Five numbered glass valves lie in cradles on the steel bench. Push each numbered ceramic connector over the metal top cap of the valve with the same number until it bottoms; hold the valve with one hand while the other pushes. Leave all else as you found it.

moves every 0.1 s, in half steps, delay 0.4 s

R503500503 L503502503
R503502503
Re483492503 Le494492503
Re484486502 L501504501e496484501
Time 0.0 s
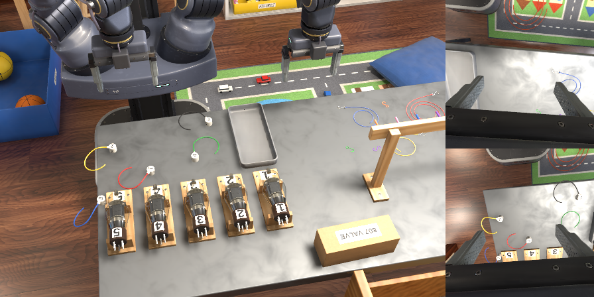C550 R446699464500600500599500517110e393634518 L552714487501600500599500516110e522636556

Re484478502 Le497478500
Re486474500 Le499474499
R501502501e484468499 Le500470497
Re486466497 Le500466494
Re487462496 Le499462493
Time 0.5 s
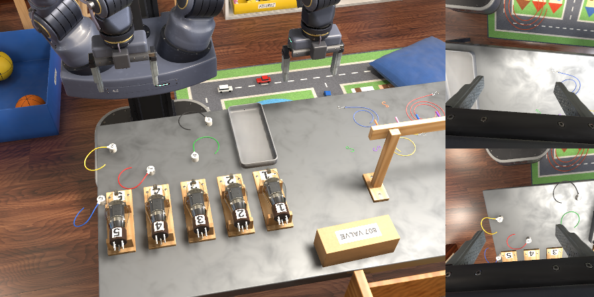C550 R446699464500600500599500517110e393633518 L552714487501600500599499517110e522635556

Re489458497 Le500460492
Re490456496 Le501458490
Re490456493 Le501458490
Re490458493 Le503458489
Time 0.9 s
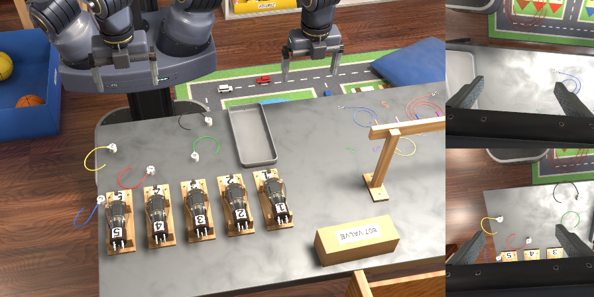C550 R446699464500600500599500517110e393627517 L552714487501600500599499517110e523630554

Re490460493 Le503460489
Re491460492 Le501460487
Re491460492 Le501460487
Re491464492 Le500464489
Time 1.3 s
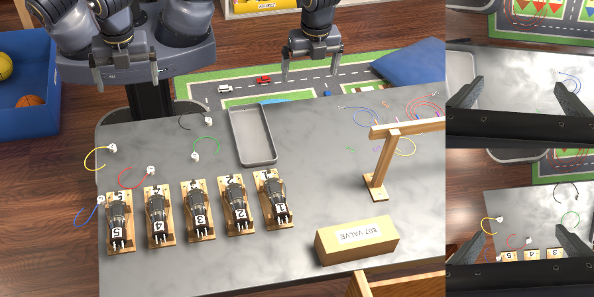C550 R446699464500600500599500516110e394619516 L552714487500600500599500516110e524622551

Re490468493 Le500468489
Re490472493 Le497472492
Re489476494 L503500503e497476494
R503498503 Le494480497
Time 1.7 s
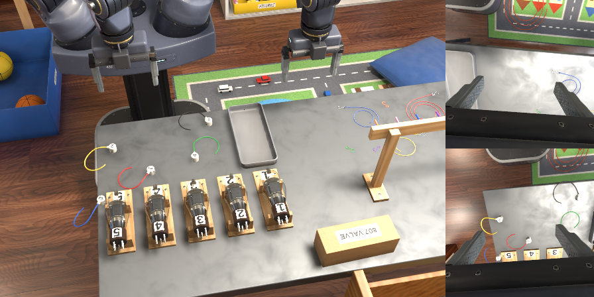C550 R446699464500600500599500517110e396612514 L552714487501600500599499517110e526615548

hold
hold
hold
R504506496504506499460 L496500479497500500460
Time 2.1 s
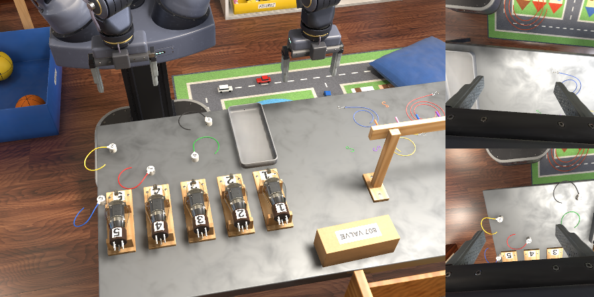C550 R446699464500600500599500517110e397606512 L552714487501600500599499516110e528611545

R507514490508512497460 L490500456494500500460
R510526482513520496460 L484500431492500500460
R511532477518528493500 L479500415490500499500
R514534474521532493500 L475500403489500497460
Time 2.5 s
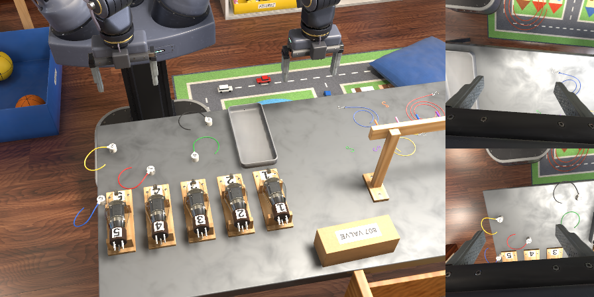C550 R446699464500600500599500517110e398605512 L552714487501600500599499516110e528610545

R514536474523532491460 L474502396486500497473
R514536474521532493460 L472504394486500497500
R514536472521532493469 L472506394486500497500
R515536470521532490500 L471508393487500499500
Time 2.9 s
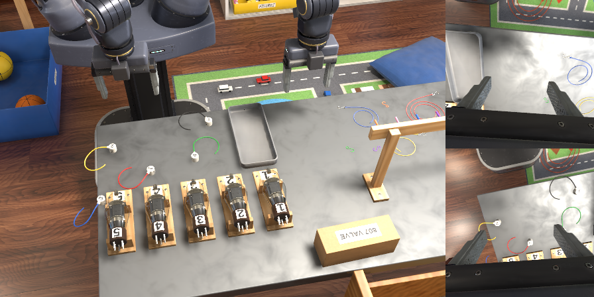C550 R448703461504600509600496503098e400609506 L548713475501600495599500517080e528612539

R517536472521534490500 L472512391486500500500
R515536473523534491500 L472514391486502497500
R515536473521532493500 L472514391486502497500
R515536470521532493500 L474516393486500497500
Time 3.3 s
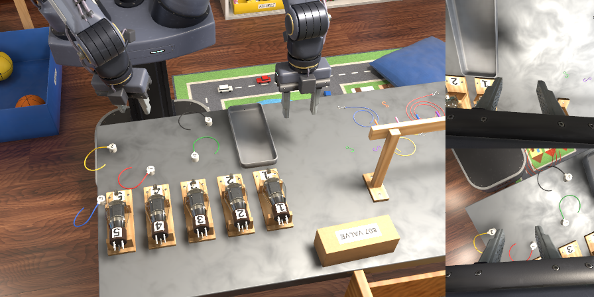C550 R450710455513597522598492479040e402617496 L542714453503599486599499517053e527618527

R515536470523532491500 L474518396484500499500
R515534470523532491500 L475520405487500499500
R515534470521534490500 L478518414489500497500
R517532472520532491500 L482516432490500499500
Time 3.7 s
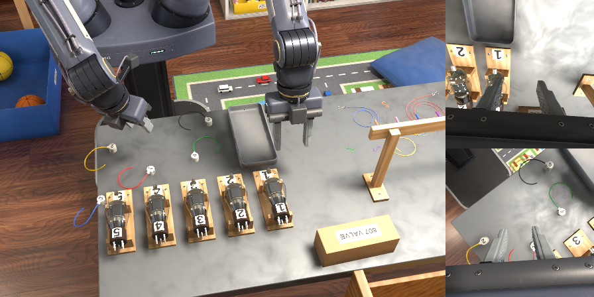C550 R453717449525591533589491456038e403626487 L536716430504597478599500516053e524626514

R515532473518530493500 L488512449493500499500
R513524479514522494500 L496508473494500500500
R508518486510516496500 L498504490
R506508494506508497500
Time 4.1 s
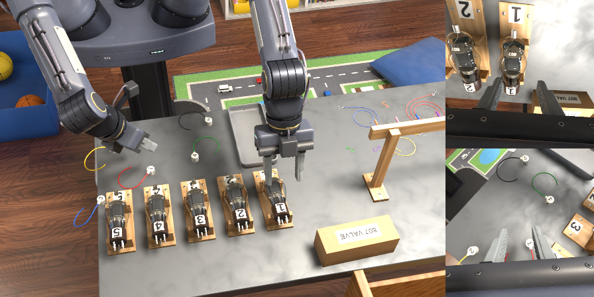C550 R455723443537584539578494438038e402637479 L531719412505595470599500516053e519638502

hold
hold
hold
hold
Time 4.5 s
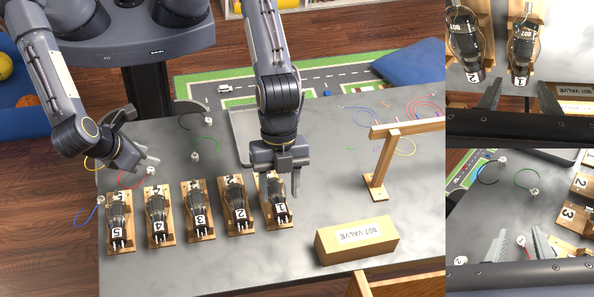C550 R458729437549577541564500423038e401645475 L528721403505594466599500516053e517644498

hold
R503502506 L504502504
hold
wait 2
R501516501
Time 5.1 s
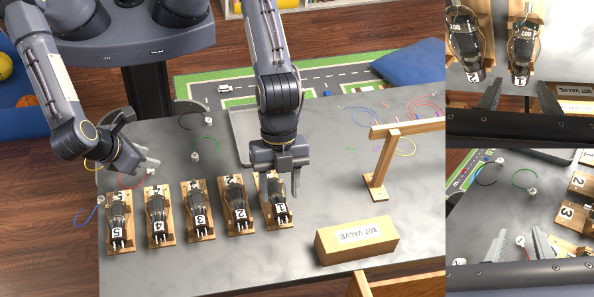C550 R458730437550576541563500423038e401646475 L528721403505594466599500516053e517644498

R500532500499500501500
R500540500
R500534500
R500530503
R500528503
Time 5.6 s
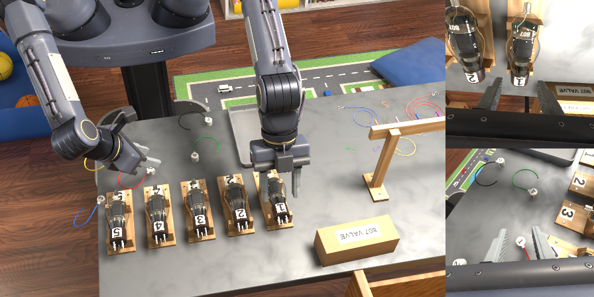C550 R458731437550576541563500423038e401647475 L529721403505594466599500516053e517644498

hold
R501506501
hold
R503502503500500500462
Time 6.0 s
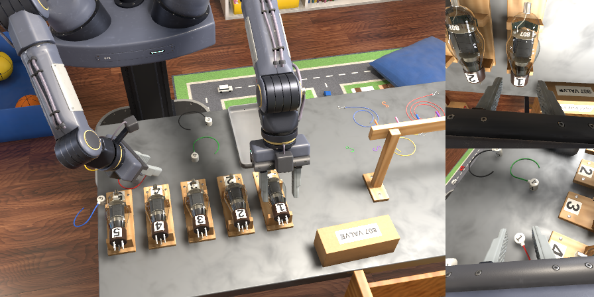C550 R458738437550577541563500423038e401651473 L529721403505594466599500516053e517644498

hold
hold
hold
hold
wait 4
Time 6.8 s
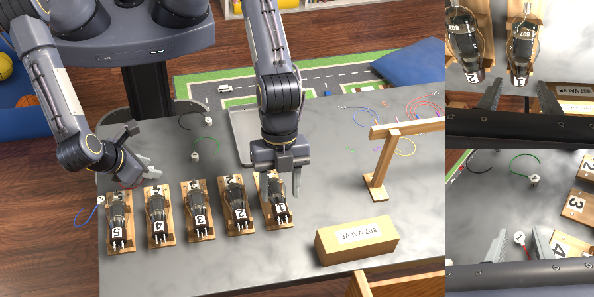C550 R458740437550577540563500423038e402652473 L529721403505594466599500516053e517644498

hold
hold
hold
R501480501 L503514497
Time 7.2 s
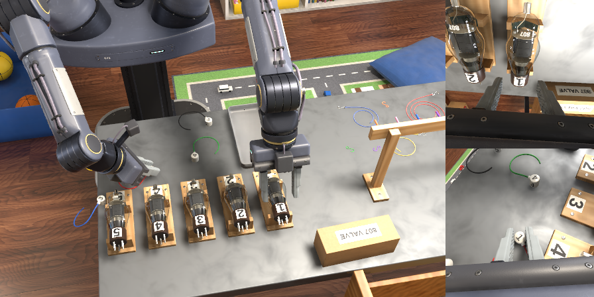C550 R458740437550577540563500423017e402652473 L529721403505594466599500516053e517644498

R504458501497500500500 L503528491
R520442500486498503500 L504538490
R537444502475494503500 L503534491500500500500
R550462504466490503500 L504530493
R551488502463490503500 L503522494500500500460
R554502500462490505500 L501514496500500500460
R555502498459490505500 L500506500500500500460
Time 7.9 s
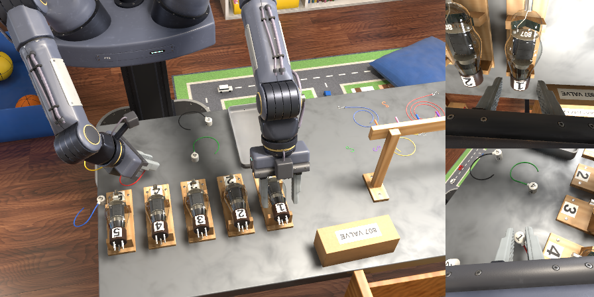C550 R459733437549578538563497423017e402646475 L529726401505594466599500516053e517647496

R554502500459490505500 L500502503500500500460
R554500500459490505500 L500500503500500500466
R555500498459490505500
R555498498460490503500
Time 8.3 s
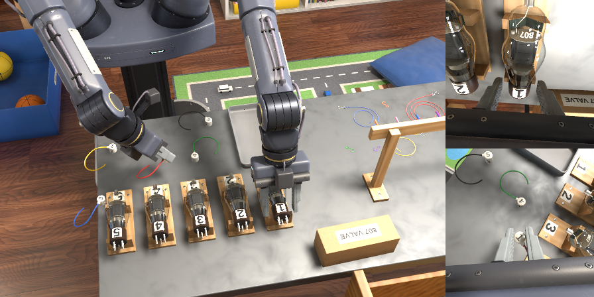C550 R469728437545587520569481430017e408637481 L529730400505594466599500516048e517652494

R557498499460490503500
R557498499459490505500
R557498499459490505500
R555498501459490505500
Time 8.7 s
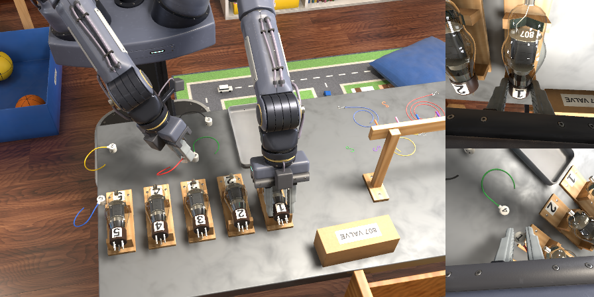C550 R480728436541591498575465443017e416632488 L529730400506594467599500516034e517652494

R558498501459490505500
R557498499459490505500
R557498499459490505500
R555496501460490503500
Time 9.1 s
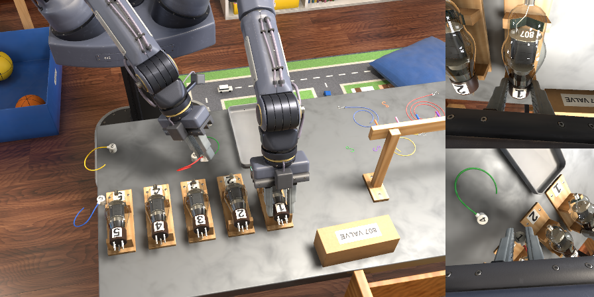C550 R491728435540588476579453461017e427629496 L529730400506594466599500516034e516652494

R558494501460490503500
R558494501459490505500
R555494501460490503500
R554494502463490503500
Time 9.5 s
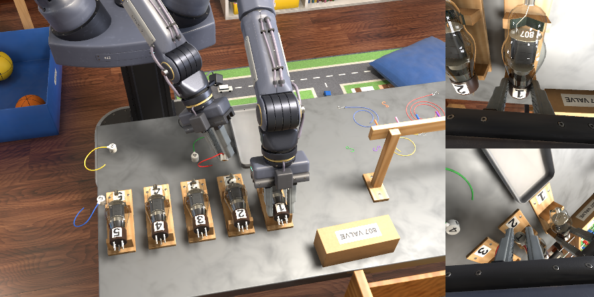C550 R502727435540580455583448481017e441631508 L529730400506594467599500516034e516652494

R541496501472492503500
R528498503479496502500
R516498501489498500500
hold
